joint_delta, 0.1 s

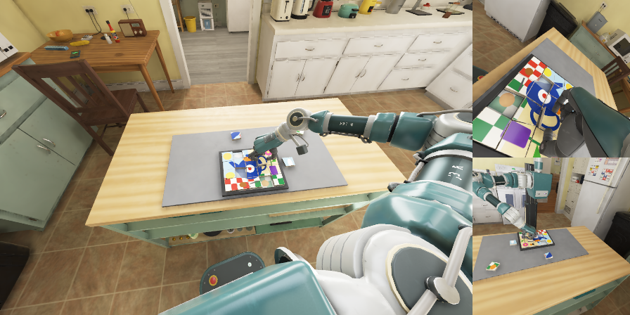R joints 92 76 -115 107 -62 45 117, 438 -251 42, 0 -1 -100, 26 97 -1, 20, tips 17 22 107, 17 70 108, 6 45 63, -10 43 56, -22 42 51. Torso joints 656. Base. Camera 122 -29 577, 55 -19 -81, -33 -94 0

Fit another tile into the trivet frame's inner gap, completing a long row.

R499500501503498497503485t500503499i501494498r500500500l500500500 B500500500
